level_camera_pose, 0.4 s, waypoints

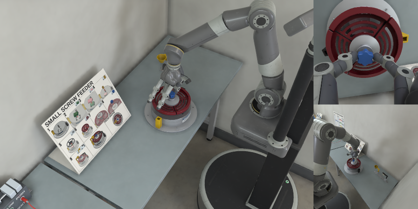R 75 1270 1240, -3 100 -2, -70 -4 -71, 32, tips 0 -29 176, 30 124 157, 0 26 178, -30 125 156. Base. Camera 1415, 0 74 68, 100 0 0
R519818560497600498430496429032t500500500i500500500m500500500r500500500 B500500500

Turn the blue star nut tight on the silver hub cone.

R518818560497600498418496443014t500512496i500494505m500483494r500493506
